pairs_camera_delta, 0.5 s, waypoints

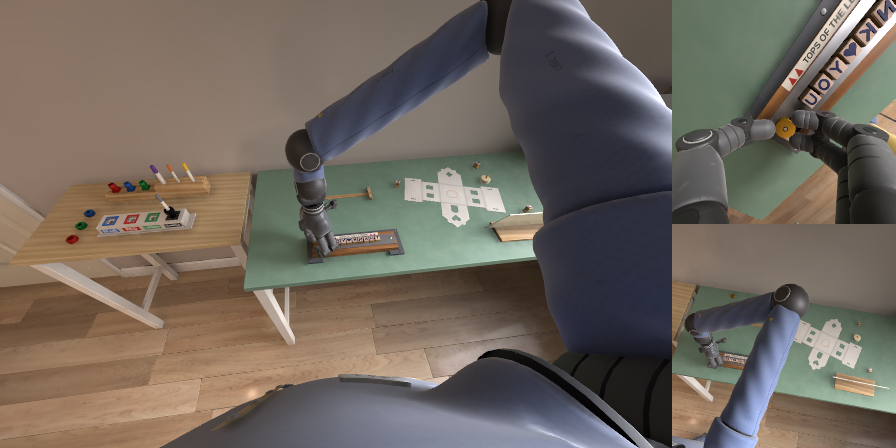R -60 69 806, 1 63 78, 64 59 -48, 17, tips 0 -22 158, 15 18 160, -15 18 161. Base. Camera 1502, 0 -62 -78

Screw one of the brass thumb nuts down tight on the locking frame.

position x=+3 y=+0 z=+1 rotation rx=+0.3 ry=+32.9 rz=+41.7 grip=-17 thumb thumb_x=+0 thumb_y=+14 thumb_z=-7 index index_x=+0 index_y=-11 index_z=-5 middle middle_x=+0 middle_y=-12 middle_z=-7 | base forward=+0 left=+0 turn_left=+0.0
